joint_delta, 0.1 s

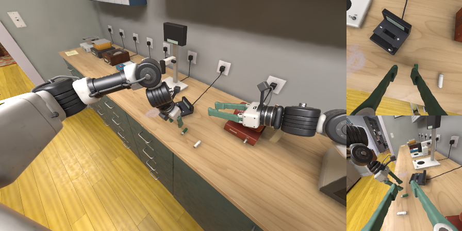R joints 77 31 -41 104 -52 -8 -112, 641 -5 207, 35 87 -35, 92 -40 -7, 40. L joints 100 30 -70 98 -83 -32 -52, 656 162 64, 41 -13 -90, -36 -93 -3, 40. Torso joints 450. Camera 199 26 565, 68 23 -69, 31 -95 0

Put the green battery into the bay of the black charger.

R502500500501499500502500 L573427416427497574576500 T499
